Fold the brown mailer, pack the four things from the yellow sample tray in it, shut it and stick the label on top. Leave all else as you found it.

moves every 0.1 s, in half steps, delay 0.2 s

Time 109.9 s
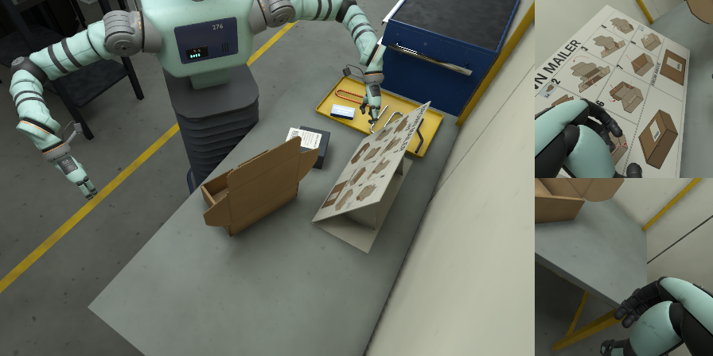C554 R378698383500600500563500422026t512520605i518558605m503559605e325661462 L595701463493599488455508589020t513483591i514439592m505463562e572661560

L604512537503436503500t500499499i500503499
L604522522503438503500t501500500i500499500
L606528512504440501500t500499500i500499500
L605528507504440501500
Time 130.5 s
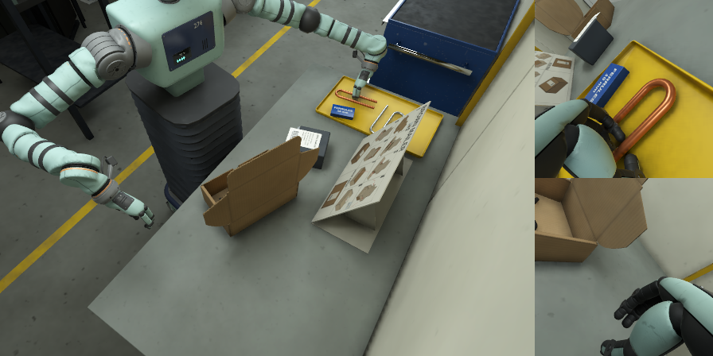C554 R420698358500600500591500459026t512520605i518558605m503559605e338661406 L596738527500600500544500590008t515475591i515446591m505464562e542674562

Lt500498500
Lt500498500i500499500
Lt500497500
Lt500497500
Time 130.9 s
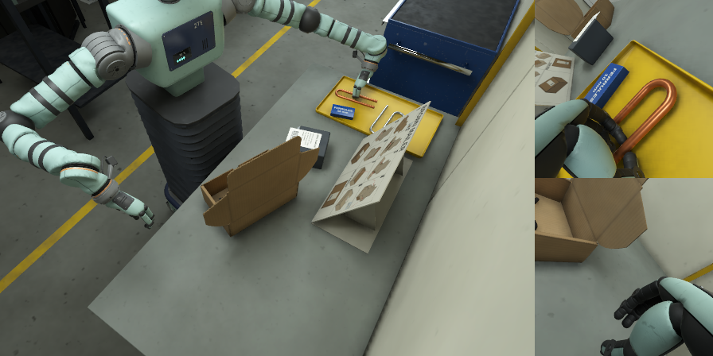C554 R421698358500600500591500459026t512520605i518558605m503559605e338661406 L596738527500600500544500590004t515473590i515449591m505464562e542674562

hold
Lt500497500
Lt500497500
hold
Lt500497500
Lt500501500i500500501
Lt501497498i501504499m500500498
Lt501493496i501508497m500500497
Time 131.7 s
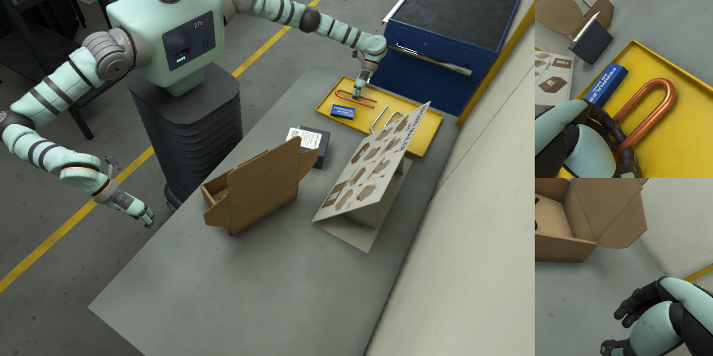C554 R421698358500600500591500459026t512520605i518558605m503559605e338661406 L596738527500600500544500590000t515469590i516449590m505464562e542674562

Lt501491495i501509496
Lt501491496m500500497
Li501508497m500500497
hold
Lm500500497
Lt501491496i502509496
